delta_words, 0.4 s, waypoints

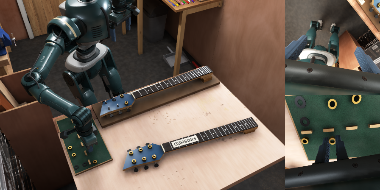R -230 1039 688, 0 100 0, -56 0 83, 15. L -104 791 1193, 0 100 0, -55 0 -83, 110. Base. Camera 2036, 0 72 70, 100 0 0

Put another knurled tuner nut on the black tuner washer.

R right 13 up 58 away 34 ccw 24 close 6 L right 0 B500500500
